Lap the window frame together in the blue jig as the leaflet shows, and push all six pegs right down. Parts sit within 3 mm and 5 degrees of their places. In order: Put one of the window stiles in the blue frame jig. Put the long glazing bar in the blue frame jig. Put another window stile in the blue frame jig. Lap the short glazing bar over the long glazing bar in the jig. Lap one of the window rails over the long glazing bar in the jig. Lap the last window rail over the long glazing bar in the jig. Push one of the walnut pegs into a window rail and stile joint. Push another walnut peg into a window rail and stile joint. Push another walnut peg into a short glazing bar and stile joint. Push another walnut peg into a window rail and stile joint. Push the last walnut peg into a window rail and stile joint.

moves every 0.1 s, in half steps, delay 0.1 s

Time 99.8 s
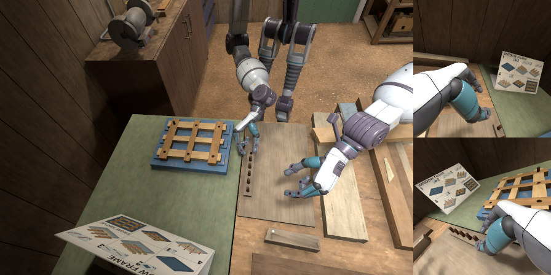C552 R522710387513558419401509491011t522536654i523581655m509554593e521677546 L546672330427567515518497598029t522476653i522408655m509445593e680603411

R503512472t499503500i500497500
R503508482t500506500i501493500
R501502492t500506500
Rt500506500i501493500
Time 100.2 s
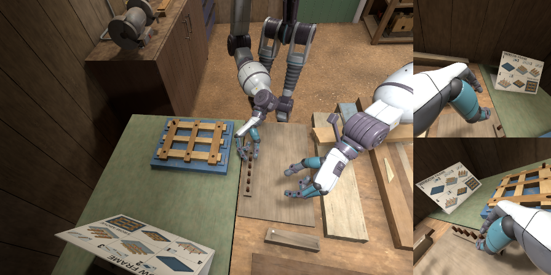C552 R522711382512557419401509492005t522540654i524576655m509554593e523677541 L546672330427567515518497598029t522476653i522408655m509445593e680603411

Rt500505500i501494500
Rt500505500i501493500
Rt500503499i500496499
R500498498t501507497i501493497m500500497
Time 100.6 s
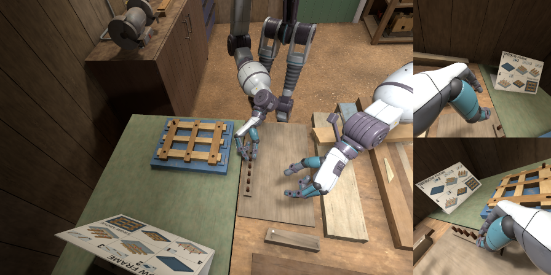C552 R522711382512557419401509492000t522543654i524572656m509554593e523677540 L546672330427567515518497598029t522476653i522408655m509445593e680603411

R500478500t501512496i502490496m500499496e492498499
R496452499t501512496i502489496e488498498
R477430502m500500496e477498502
R456428506m500500496e466498506
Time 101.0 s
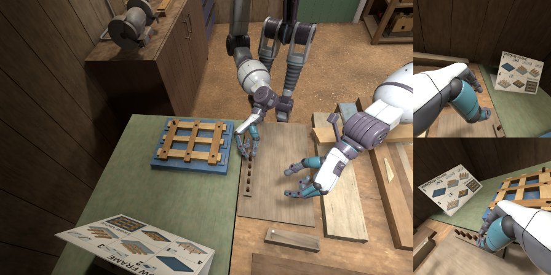C552 R521705381512557419401509492000t521544653i525571655m509553589e522676540 L546671330427567515518497598029t522476653i522408655m509445593e680603411

R425448511m500500496e449496513
R404476513m500500496e440494519
R392496515e411486520
R390498514498500500500m500500496e393478519
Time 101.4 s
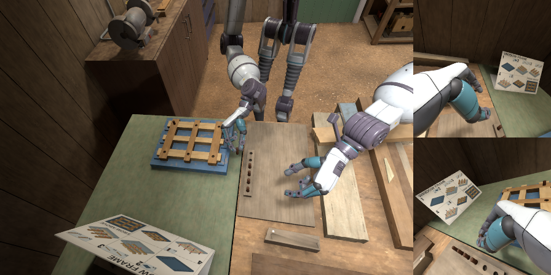C552 R506697384512557419401509492000t521544653i524571655m509554584e513676543 L546672330427567515518497598029t522476653i522408655m509445593e680603411

R387498516498500500500
R391502519t502511497m500501497
R393500517
R391498517498500500500
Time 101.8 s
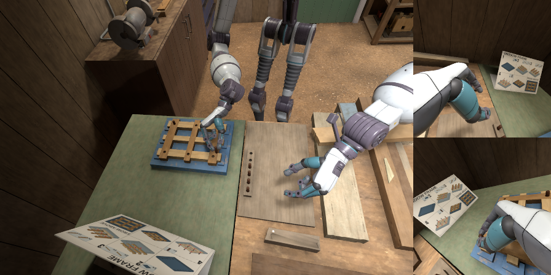C552 R484696387512557419401509492000t521544653i524571655m509554580e495672547 L546672330427567515518497598029t522476653i522408655m509445593e680603411

R389500516m500501499
R389500516e440476519
R391498517e436472517
R391498517e440470517
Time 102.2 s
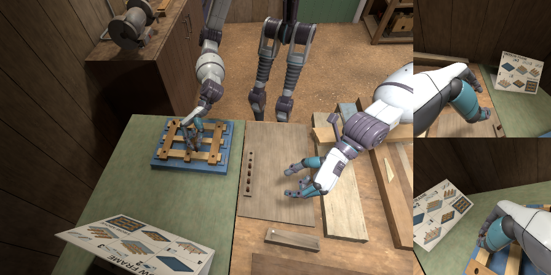C552 R461696390512556418401509492000t521544653i524571655m509556579e484668552 L546672330427567515518497598029t522476653i522408655m509445593e680603411

R391502517e444472516
R391498517498500500500e445470512
R393500517e447470513
R397500516e452470509
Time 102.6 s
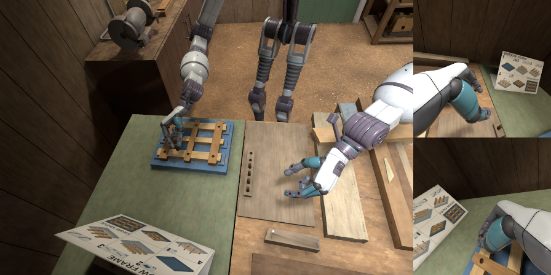C552 R439697394513556418401510491000t521544653i524571655m509556579e472662555 L546672330427567515518497598029t522476653i522408655m509445593e680603411

R423510512e469478504
R453522510e486490501
R479518502e498498500
R494512501e502502498
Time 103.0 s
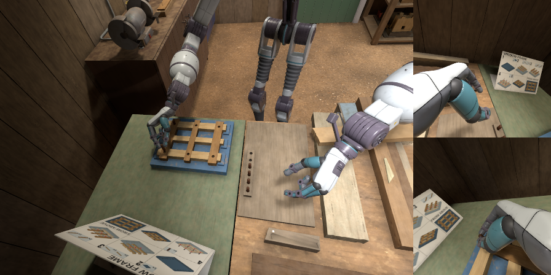C552 R425699396513555418401510491000t521544653i524571655m509556579e465657556 L546672330427567515518497598029t522476653i522408655m509445593e680603411

Re504502499
hold
hold
hold
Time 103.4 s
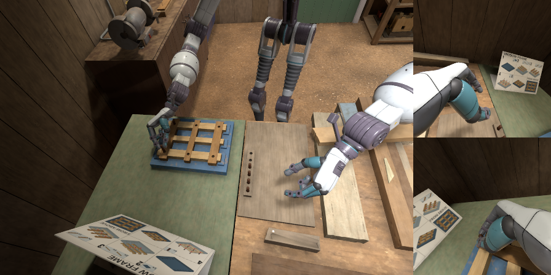C552 R425700396513555418401510491000t521544653i524571655m509556579e465658555 L546672330427567515518497598029t522476653i522408655m509445593e680603411

R500502500
R500506500
R500508500
R500508500
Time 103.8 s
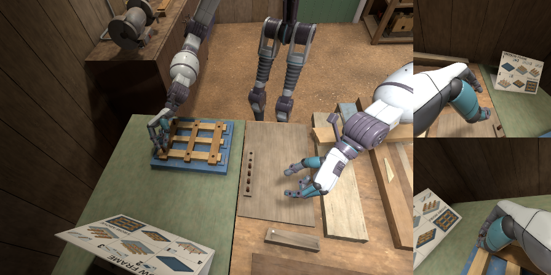C552 R425701396513555418401510491000t521544653i524571655m509556579e466658555 L546672330427567515518497598029t522476653i522408655m509445593e680603411

R500506500500500502500
R500506500
R500506500
R500504498
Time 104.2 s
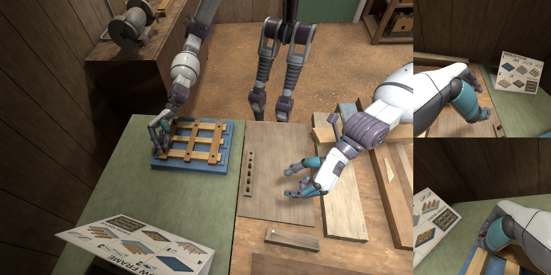C552 R425702396512555418401509491000t521544653i524571655m509556579e467658555 L546672330427567515518497598029t522476653i522408655m509445593e680603411

R500506500
R500510500
R500512500
R502512500
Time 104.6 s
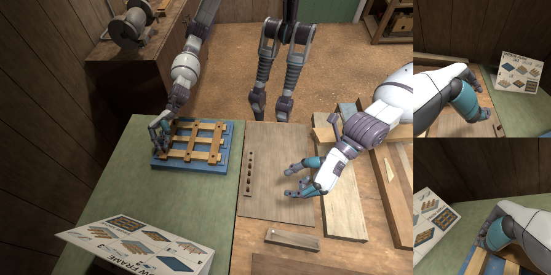C552 R425704396512555418401509491000t522544653i524571655m509556579e467659555 L546672330427567515518497598029t522476653i522408655m509445593e680603411

R500512500
R500514500
R500512500
R500512500
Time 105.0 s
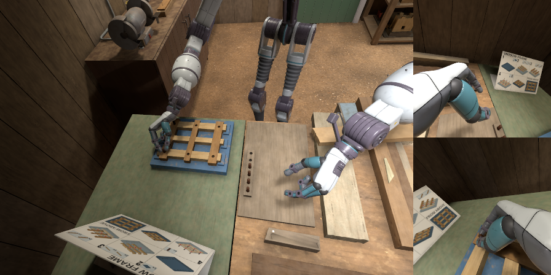C552 R425706396512555418401509491000t522544653i524571655m509556579e468660554 L546672330427567515518497598029t522476653i522408655m509445593e680603411

R500508500e496498499
Re494496501
R500504502
R500504500
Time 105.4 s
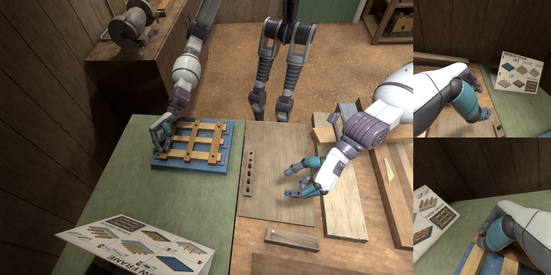C552 R425707396512555417401509491000t522544653i525571655m509556579e468659554 L546672330427567515518497598029t522476653i522408655m509445593e680603411

hold
Rt501506498i501494498
R500502500t499500500i499500500
R500500500t500499500i500501500
hold
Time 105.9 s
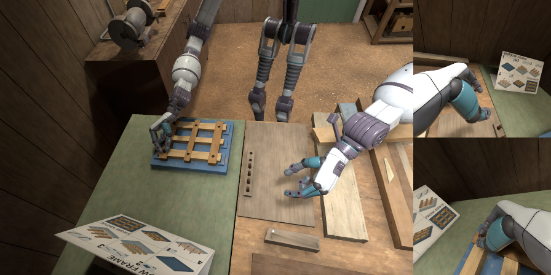C552 R425707396512555418401509491000t522543653i524572655m509556579e468659554 L546672330427567515518497598029t522476653i522408655m509445593e680603411

Rt500499500i500501500
Ri500501500
Rt500495500i499505500m500500501
Rt500492499i499509499m500501504
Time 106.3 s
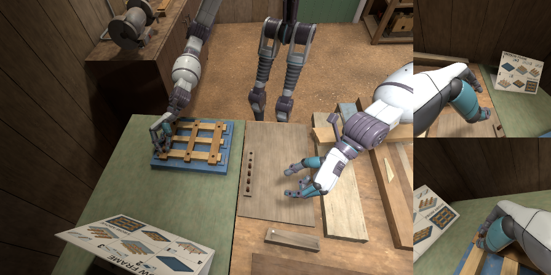C552 R425707396512555418401509491002t522542653i524573655m509556579e468659554 L546672330427567515518497598029t522476653i522408655m509445593e680603411

Rt500494500i499507500m500500506
Rt500498500i499505500m500499510
hold
R500488500m500501504
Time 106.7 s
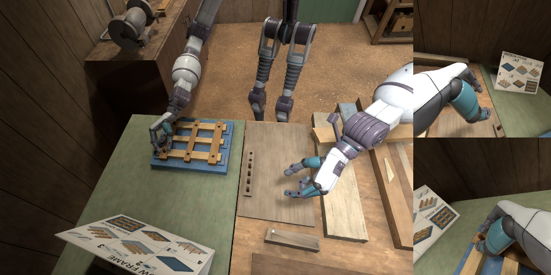C552 R425707396512555418401509491011t522535653i523580655m509555588e468659554 L546672330427567515518497598029t522476653i522408655m509445593e680603411

R500464500m500500503
R519448495500496500500
R555452490500492500500i500499500
R588472484502486500500m500500502e501500504
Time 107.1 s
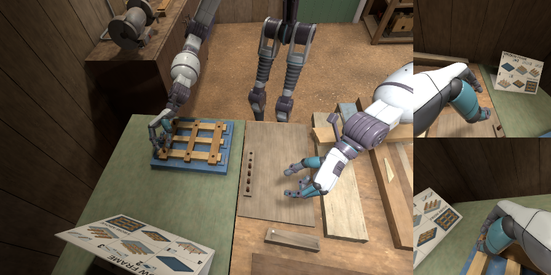C552 R428700395513555418401509490011t522536653i523582655m509555592e466658555 L546671330427567515518497598029t522476653i522408655m509445593e680603411

R605490481500484500500e508506499
R608500479500482500500e513508496
R613508480500482498500e520514493
R613504480500482498500e520512489
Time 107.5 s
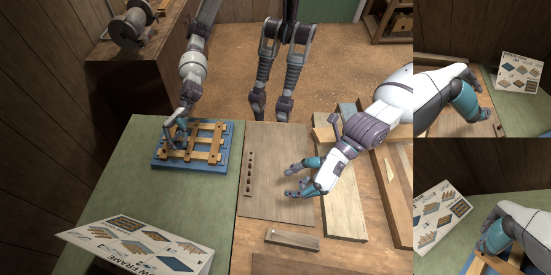C552 R449698392522556420403509479011t522536653i523581655m509555593e468660556 L546672330427567515518497598029t522476653i522408655m509445593e680603411

R613504480500482500500e521512487
R611506480500482500500e521510486
R611508480500482500500
R611506480500482500500
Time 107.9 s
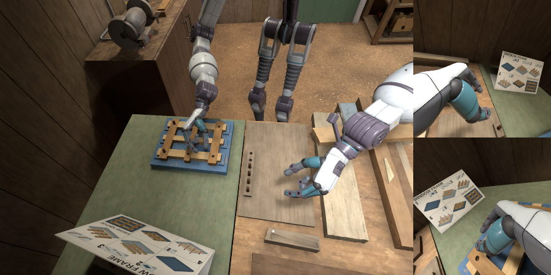C552 R473699388532556423406509468011t522536653i523581655m509555593e473662553 L546672330427567515518497598029t522476653i522408655m509445593e680603411

R613506480502482500500e522510478
R612504478500482500500e519506473
R610502477500482500500
R609512479500482498500
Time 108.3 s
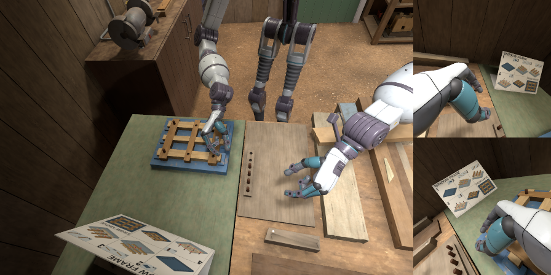C552 R496700384540556428410508456011t522536653i523581655m509555593e478665548 L546672330427567515518497598029t522476653i522408655m509445593e680603411

R603522480502482498500e530510471
R581534480500486500500e527508472
R544544482e526508478
R518542489500498500500
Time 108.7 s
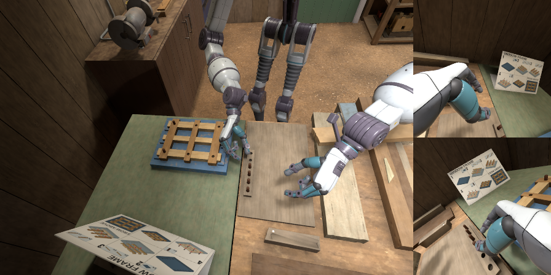C552 R515705379548557433415509447011t522536653i523581655m509555593e485667543 L546672330427567515518497598029t522476653i522408655m509445593e680603411

R505526495
R501506496
hold
hold
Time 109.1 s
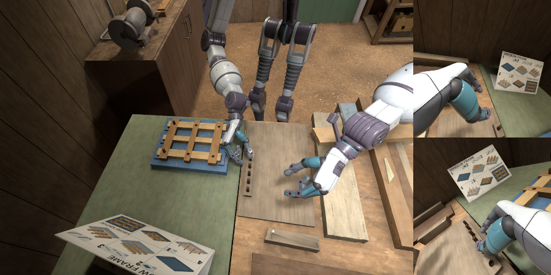C552 R516709378548557433416509447011t522536653i523581655m509555593e488668541 L546671330427567515518497598029t522476653i522408655m509445593e680603411

hold
R500500500
R503502494
R511506484
R516510477
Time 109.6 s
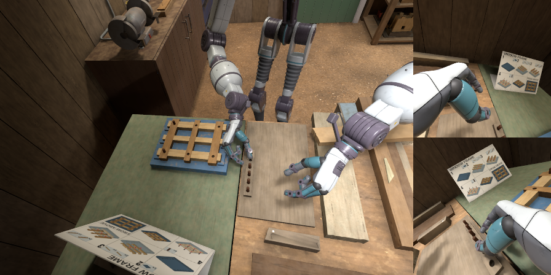C552 R517710377548557433416509447011t522536653i523581655m509555593e488668540 L546672330427567515518497598029t522476653i522408655m509445593e680603411

R519512475
R514510480t499503500i500496500
R508506487t500505500i501495500
R501502494500502500500i501494500
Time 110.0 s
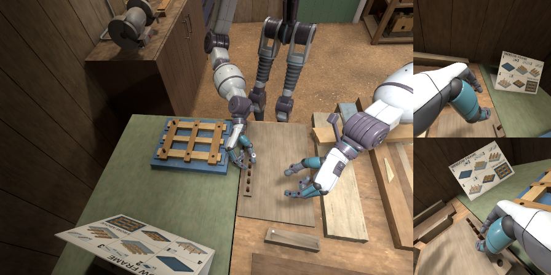C552 R520712373548557433416509447009t521537653i523579655m509555593e493668536 L546672330427567515518497598029t522476653i522408655m509445593e680603411

R498500500t500505500i501495500
Rt500504500i501495500
Rt499504500i500495500
Rt500502500
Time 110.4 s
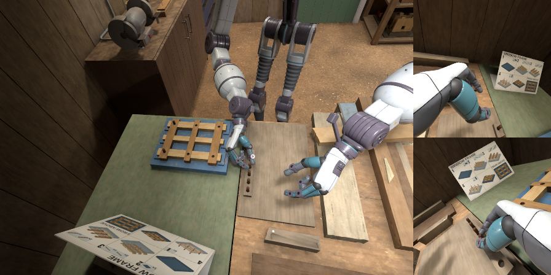C552 R520712372548557433415509448001t522543653i524573655m509555593e494669535 L546672330427567515518497598029t522476653i522408655m509445593e680603411

R500486500t500504499i500496499m500500499
R500462500t501508497i501493497m500499496e478490498
R488436510500498500500t501511496i502490496
R471422527500496500500m500500496
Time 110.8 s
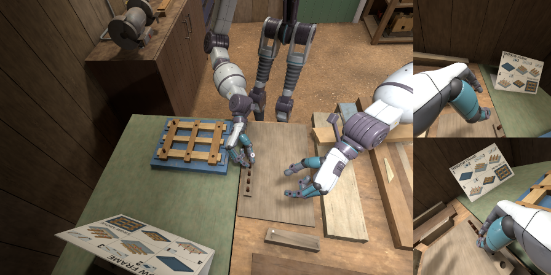C552 R520707373547557432415509448000t521544653i524571655m509554591e492668535 L546672330427567515518497598029t522476653i522408655m509445593e680603411

R448440551502492500500t501510497i502489497m500500496e414472545
R429466568502490500500m500500496e401464563
R415488578502488500500m500500496e397458575
R414498582500488500500e400452579
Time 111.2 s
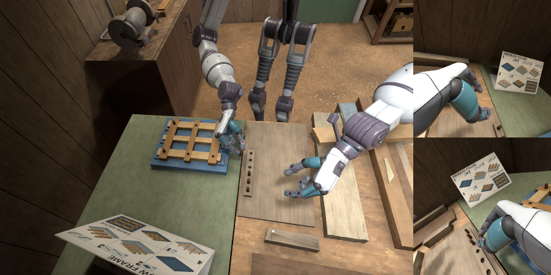C552 R509697384550558435418509444000t521544653i525571655m509554586e477663543 L546672330427567515518497598029t522476653i522408655m509445593e680603411

R412498581500488500500m500500496
R412498581502488500500
R414498584502486500500m500500496
R414500584502486500500e412422571
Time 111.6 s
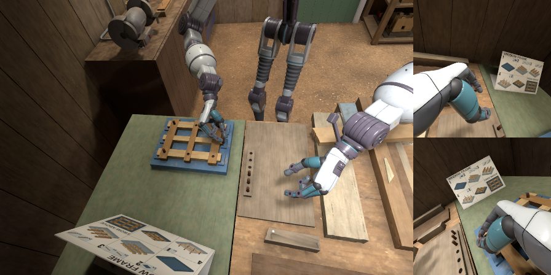C552 R491696400554559440422508438000t521544653i525571655m509554582e459653559 L546672330427567515518497598029t522476653i522408655m509445593e680603411

R412500583500488500500e414414568
R412500581502488500500m500501499e419408563
R412498581502488500500e426404558
R414496582502488500500e432400551
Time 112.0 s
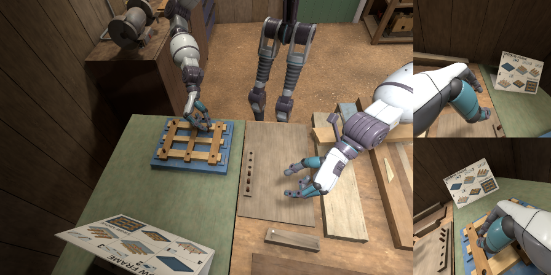C552 R475696418558560445427508432000t521544653i525571655m509555579e443637573 L546672330427567515518497598029t522476653i522408655m509445593e680603411

R424506571500490500500
R446518551500492500500
R470522529
R486514510
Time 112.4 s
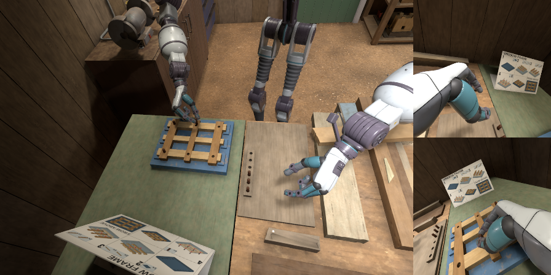C552 R462698431561560449431508428000t521544653i525571655m509555579e433622582 L546672330427567515518497598029t522476653i522408655m509445593e680603411

R498506502502498498500
hold
hold
hold
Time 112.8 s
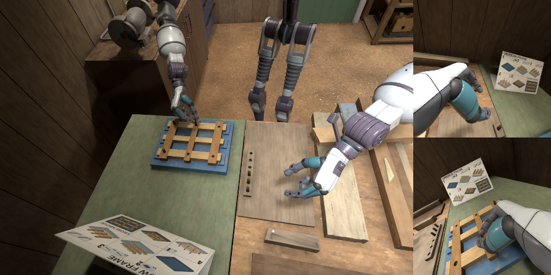C552 R461699431562560450432509427000t521544653i525571655m509555579e431620582 L546672330427567515518497598029t522476653i522408655m509445593e680603411

hold
R500502500
R500508502
R499510504
R499508504t502510497
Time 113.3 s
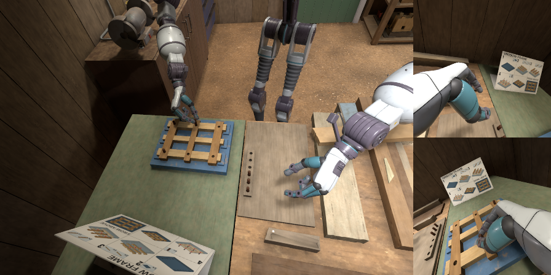C552 R461700431562560450432509427000t521544653i525571655m509555579e431620581 L546672330427567515518497598029t522476653i522408655m509445593e680603411

R500506502
R500506500
R500506500
R500506500
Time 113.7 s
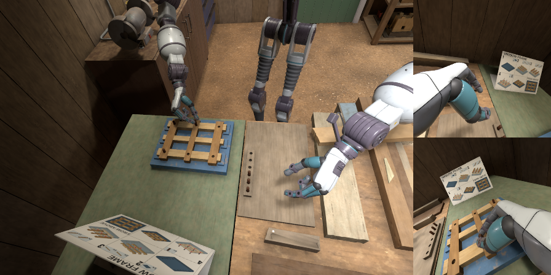C552 R460702432562560450432509427000t521544653i525571655m509555579e432620582 L546672330427567515518497598029t522476653i522408655m509445593e680603411

R502506500
R502506500
R500506500
R498510500
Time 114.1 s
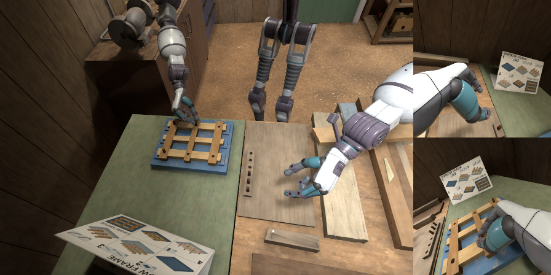C552 R461703432562560450432509427000t521544653i525571655m509555579e432621581 L546672330427567515518497598029t522476653i522408655m509445593e680603411

R500512500
R500514500
R500512500
R500512500
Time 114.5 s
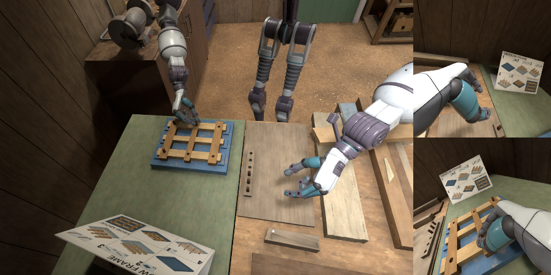C552 R461705432562560450432509427000t521544653i525571655m509555579e433622581 L546672330427567515518497598029t522476653i522408655m509445593e680603411

R500512500
R500512500
R500510500
hold
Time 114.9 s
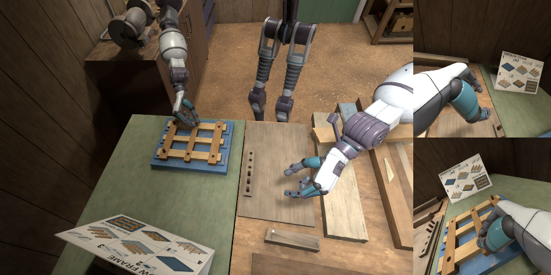C552 R461707432562560450432509427000t521544653i525571655m509555579e434624580 L546672330427567515518497598029t522476653i522408655m509445593e680603411

hold
R500500500
hold
hold
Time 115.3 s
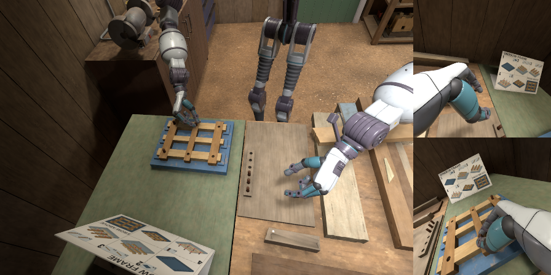C552 R461708432562560450432509427000t522544653i525571655m509555579e434624580 L546672330427567515518497598029t522476653i522408655m509445593e680603411

hold
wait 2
R500500500t502507499i501493498
Rt500502500i500498500
R500498500t500499500i500501500
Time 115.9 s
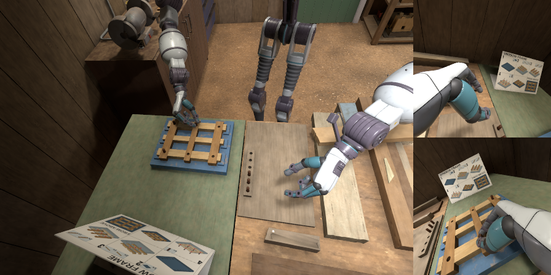C552 R461708432562560450432509427000t522544653i525571655m509555579e434624580 L546672330427567515518497598029t522476653i522408655m509445593e680603411

hold
Rt500499499i500501499
R500500500498500500500
Rt500496500i499504500
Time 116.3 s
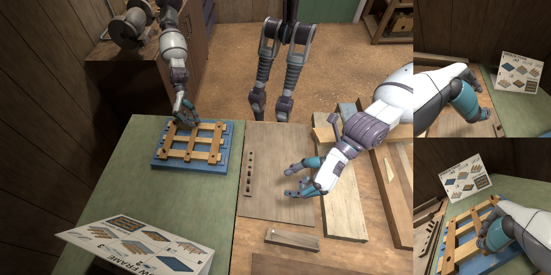C552 R461707432562560450432509427001t522542653i525572655m509555579e434624580 L546672330427567515518497598029t522476653i522408655m509445593e680603411

Rt500492500i499509500m500500502
Rt500494500i499507500m500499509
Rt500497500m500500507
R500496500m500500504 L500500500
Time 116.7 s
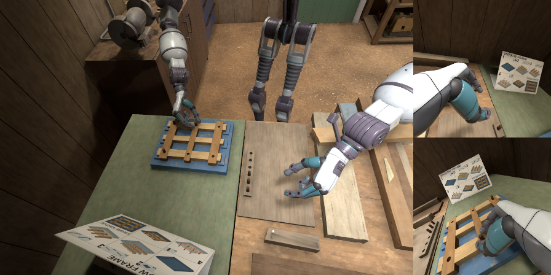C552 R461707432562560449432509427011t522536653i524580655m509555582e434624581 L546672330427567515518497598029t522476653i522408655m509445593e680603411

R500474498m500498505
R505452493500502500500m500498505
R530448471500506500500
R556466447500512500500m500501502
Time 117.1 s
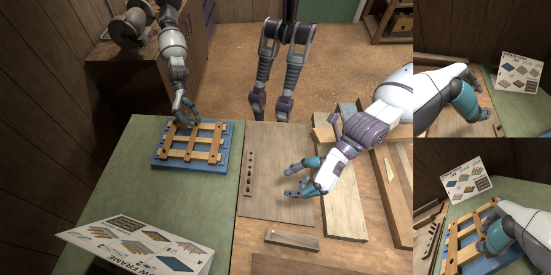C552 R461702431562560449432509427011t522535653i524581655m509553590e433623582 L546671330427567515518497598029t522476653i522408655m509445593e680603411

R576486427498518500500m500501502e572602473
R580498419498520500500e589614459
R583504415498522498500e601616449
R585508416498522498500e610612441
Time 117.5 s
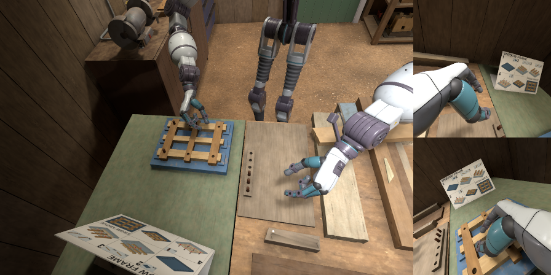C552 R473698418557559443425509435011t522535653i524581655m509554592e445639577 L546671330427567515518497598029t522476653i522408655m509445593e680603411

R585508414496522499500e618604434
R585506412496522499500e623592427
R587510414498522500500e628582424
R587508414498522500500e632570421
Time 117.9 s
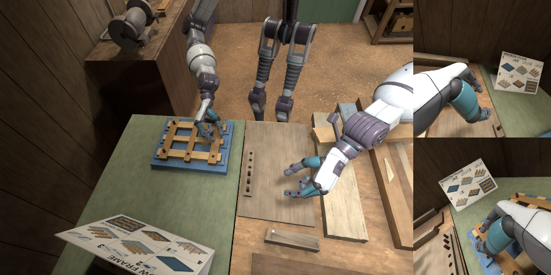C552 R489699400549557434417509446011t522535653i524581655m509554593e466659564 L546671330427567515518497598029t522476653i522408655m509445593e680603411

R587508414498524500500e635558417
R587508414498522500500
R582518417498520500500
R573530426498518500500e620522424
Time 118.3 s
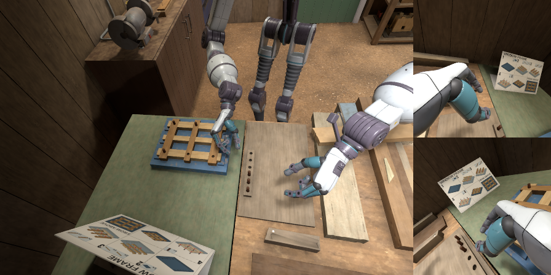C552 R506700383539556427410509458011t522535653i524581655m509554593e491670547 L546671330427567515518497598029t522476653i522408655m509445593e680603411

R550544446500514500500e585512444
R526548468
R511536486
R503514492
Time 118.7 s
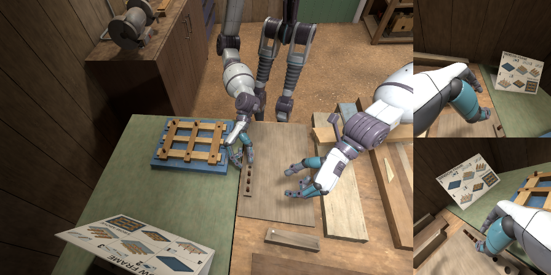C552 R516708371533556424406510466011t522535653i524581655m509554593e509673535 L546672330427567515518497598029t522476653i522408655m509445593e680603411

hold
hold
hold
hold
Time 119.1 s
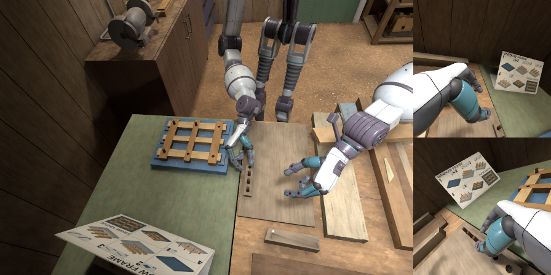C552 R516709370533555424406510467011t522535653i524581655m509554593e510673534 L546672330427567515518497598029t522476653i522408655m509445593e680603411

R504504489
R509508475
R512510470498500502500
R511510474i500498500
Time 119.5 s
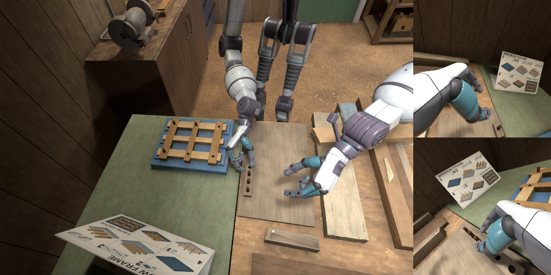C552 R517710368533555423406510467011t522535653i524581655m509554593e511673532 L546671330427567515518497598029t522476653i522408655m509445593e680603411

R507508483500500500500t500504500i500495500
R502500490
Ri501495500
Rt500503500i501495500
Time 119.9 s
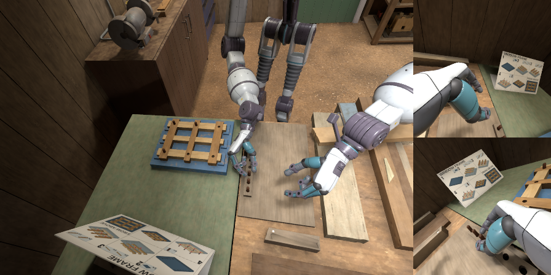C552 R519711364533555423406509466007t522538653i524577655m509554593e514672528 L546672330427567515518497598029t522476653i522408655m509445593e680603411

R500500500t500503500i501495500
Rt499503500i500495500
Rt499503500i500495500
Rt500501500i500498499
